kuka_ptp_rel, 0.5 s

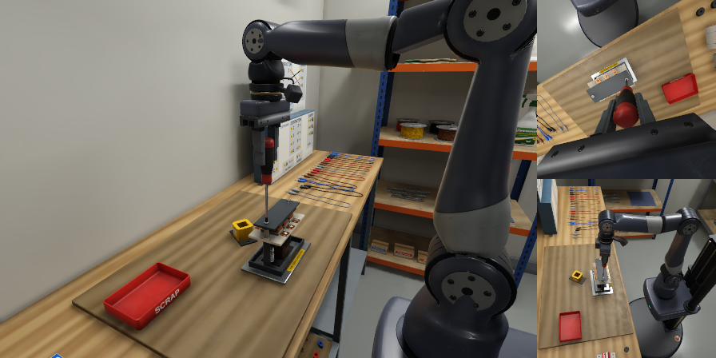R joints 8 12 74 0 93 5, 444 -52 316, 1 0 -100, 22 98 0, 33. Torso joints 480. Base. Camera 194 477 489, 39 -85 -36, -91 -42 -1

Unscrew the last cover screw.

PTP_REL {A1 -0.05, A2 0.05, A3 -0.08, A4 -0.50, A5 -0.16, A6 -62.58}
GRIP(0.0)
